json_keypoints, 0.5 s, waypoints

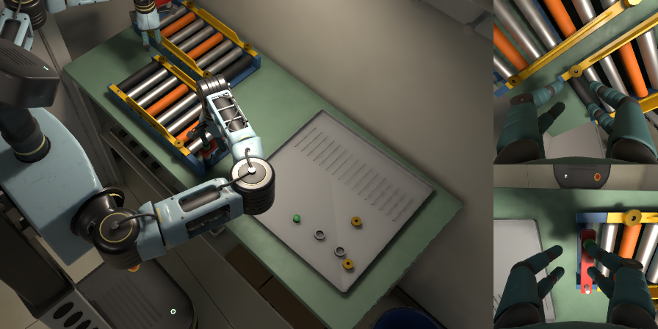R 464 -46 124, 0 1 -100, -3 100 1, 34, tips 18 -26 131, 19 24 130, -19 25 131, -19 -26 131. L 560 356 155, 0 0 -100, -53 -85 0, 34, tips 19 25 131, 19 -25 131, -19 -24 131, -19 24 131. Base. Camera -17 -666 1264, 37 38 -85, 72 -69 0
{"right": {"points": [464.1, -47.2, 243.7, 464.5, -72.9, 123.5, 462.8, -19.0, 124.0], "thumb": [18.5, -25.9, 131.1], "index": [18.6, 24.2, 129.7], "middle": [-18.6, 25.5, 131.0], "ring": [-18.6, -25.8, 131.1]}, "left": {"points": [560.2, 355.3, 275.3, 546.2, 332.7, 155.2, 574.7, 378.6, 155.4], "thumb": [18.9, 25.2, 131.0], "index": [18.6, -25.1, 131.2], "middle": [-18.6, -24.5, 130.7], "ring": [-18.6, 24.5, 130.8]}, "base": [0.0, 0.0, 0.000]}

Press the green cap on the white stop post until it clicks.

{"right": {"points": [464.4, -47.5, 230.3, 464.9, -76.8, 110.3, 463.0, -17.6, 110.4], "thumb": [18.4, -25.8, 131.1], "index": [18.6, 30.0, 133.2], "middle": [-18.6, 25.8, 131.1], "ring": [-18.6, -25.3, 131.2]}, "left": {"points": [561.2, 354.9, 274.9, 547.0, 332.7, 154.8, 575.3, 378.3, 155.0], "thumb": [19.1, 25.3, 131.5], "index": [18.6, -24.7, 131.1], "middle": [-18.6, -24.7, 130.7], "ring": [-18.6, 24.7, 130.8]}, "base": [-0.1, 0.0, 0.000]}
